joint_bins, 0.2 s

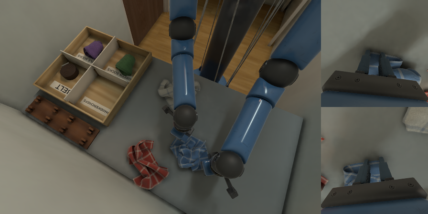R joints -29 20 67 0 -88 -56, 493 16 17, 0 0 -100, -100 9 0, 26. L joints -3 22 65 0 -86 -137, 564 188 16, 0 0 -100, 64 -77 0, 26. Torso joints 716. Base. Camera 665 47 731, -31 -22 -93, -49 87 -4

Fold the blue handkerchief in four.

128 128 126 128 130 128 71 128 129 126 128 129 128 70 128 128 128 128
